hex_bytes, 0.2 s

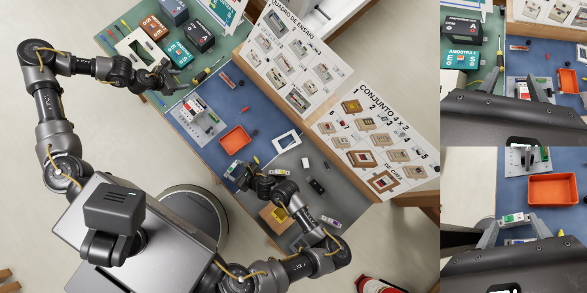R 59 1248 171, -51 75 43, 64 0 77, 65. L -155 1125 519, 61 71 36, 52 0 -86, 58. Base. Camera 2184, 0 98 21, 100 0 0

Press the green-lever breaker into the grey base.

7CF7FA85680080080069080080080080080080079D800800800
